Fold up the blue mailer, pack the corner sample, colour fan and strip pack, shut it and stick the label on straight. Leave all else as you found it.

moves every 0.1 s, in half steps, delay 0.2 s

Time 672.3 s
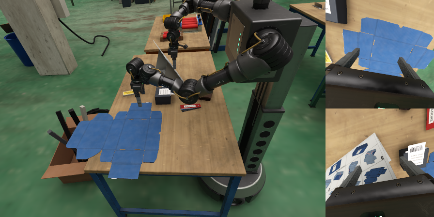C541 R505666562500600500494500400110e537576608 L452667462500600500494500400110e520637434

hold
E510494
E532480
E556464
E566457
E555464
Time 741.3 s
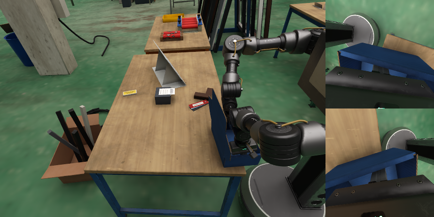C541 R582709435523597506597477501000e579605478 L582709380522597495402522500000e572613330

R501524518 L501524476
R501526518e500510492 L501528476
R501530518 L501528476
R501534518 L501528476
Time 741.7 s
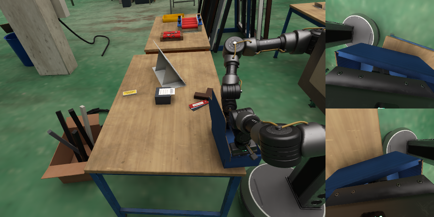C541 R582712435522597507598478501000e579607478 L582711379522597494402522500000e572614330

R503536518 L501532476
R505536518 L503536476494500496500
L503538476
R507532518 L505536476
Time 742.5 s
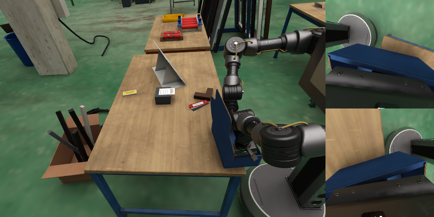C541 R581713435517598508599483501000e579607476 L581713379517598494402517499000e572615331

R509528516 L509530477
R506518508503496486500 L509522487495498486500
R504508498503494488540 L512510497495496488540
R499498490501494490540 L510500507497496490540
R495492486502492496540 L509494514500496494540
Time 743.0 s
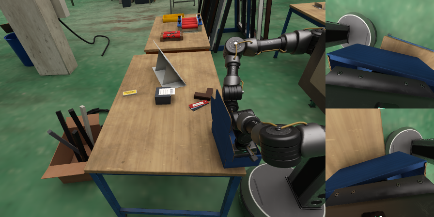C541 R581713435517598508599483501000e579607476 L581713379517598493401517499000e572615331

R489492487498494506540 L499492514502498506540e498488506
R484490497495496518540 L488494505503500520540
R482492501491498527540 L484492499506500530540
R482494503492500531540 L482494499506500532540
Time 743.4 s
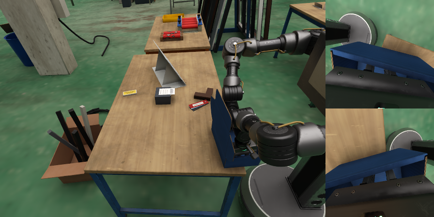C541 R579712433515598509599484504033e578606475 L581712380517598493401517496029e572615332

R480494501492500531540 L480494497506500532540
R478494501492500533533 L478494495504500532538
R478494501492500533500 L478492495504500534500
R478494501494498530500e501496510 L478492497504498532500
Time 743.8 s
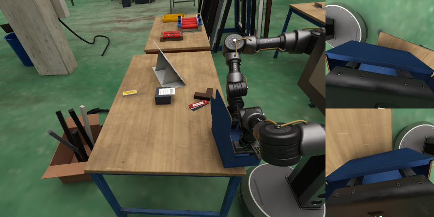C541 R576710434496600504600504505091e579604480 L578711380496600496400496496087e572613330

R460496500495492518500e503494510 L476496499503492520500
R440498497498484508500e501492510 L470500500500484508500
R420500497500476502500e501494512 L468502502500474502500
R410502495500468500500e500494506 L472502506500468500500
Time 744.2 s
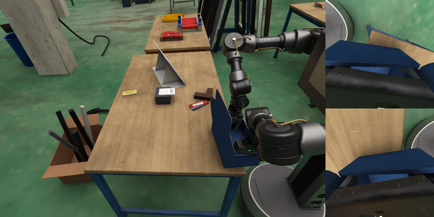C541 R570709434477597499597523506110e579603483 L573709379476597498403476494110e571612331

R405500493500464500500e500500502 L475500509500464500500
R405500491500462500500e500516502 L477500511500464500500e498488532
R409500487498462500500 L477502513500464500500e496478538
R409500487498464502500 L473500514500464500500e498480538
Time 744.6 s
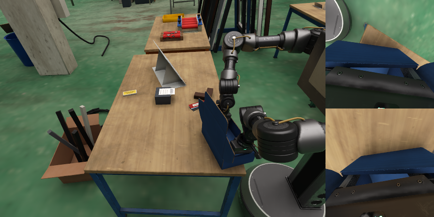C541 R553709433477597494594524525110e580602484 L567709380477597493406476474110e571612334

R411500485500464502500e496520466 L471500516500464500500
R417502485500464502500e496526460 L473500518500464500500
R429500484500468500500e497520454 L477500517500468500500
R447494489500476502500e498508460 L485496517500476500500e500494532
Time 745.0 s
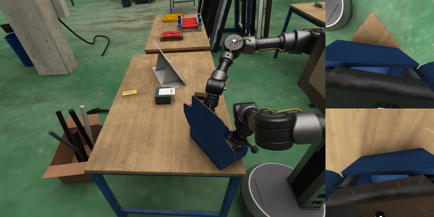C541 R535709431479597488584524548110e579606480 L562709383479597488416476452110e571609341

R488466499500488502500 L499468524500488500500e500460534
R523434509 L514434535e500438538
R537408518 L522406537
R533402522500502500466 L525398525502502500460e505406514
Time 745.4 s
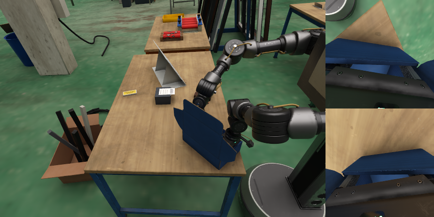C541 R525707428482597485575524562110e578607474 L559708387482597485425476438110e571607347

R529428544502514496500 L526404497512508501460e502406462
R528456567502528492500 L528408472524514503460e500416404
R533486590501534490500 L531412454532518502460e504440358
R536498602501534490500 L535410448534520502460e515446341
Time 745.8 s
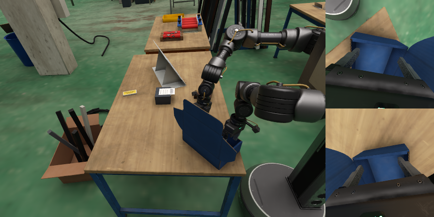C541 R531690434481597485577524560091e580593485 L564688392480597488424477439108e572590349

R540506608502532492500 L539410448534522502460e531454336
R540508608502532492500 L539410446534522504460e546462331
R540510606502532492500 L535412442534520504460
R538512606502532492500 L528412436534520502464
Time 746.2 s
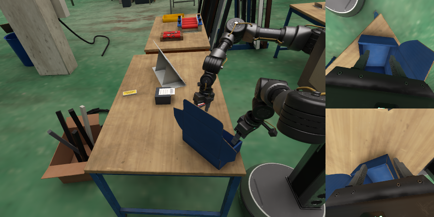C541 R537688450484598490588519543076e585591500 L569673383479597509418487444057e575578320

R540514606502532492500 L524416431534520502500
R542512606502532492500e544500570 L522416427534520504500
R542512608502532492500 L522418425534520504500
R542512606502532492500 L526420422534520504500
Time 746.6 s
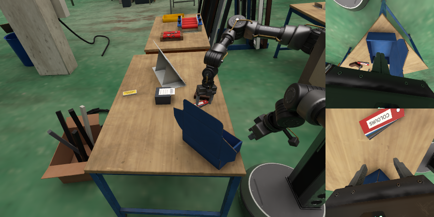C541 R545690471487599494596514522076e592592516 L576655372479592534411497455000e589575285

R540512608502532492500 L530420424532520504500
R540512606502532492500 L534422426532518504500
R540514606502532492500 L538422428532518502500
R540516606502532492500e547506545 L540428432530518502500
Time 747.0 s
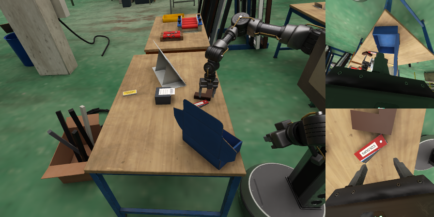C541 R554693495492600497600508498076e602593529 L582637355483579559405503469000e618583256

R538518600502534492500e542506540 L528452456520512501500
R533522590502534492500e536518532 L511482481
R524542563502524494500e521538519 Le502502500
R510554533502512496500
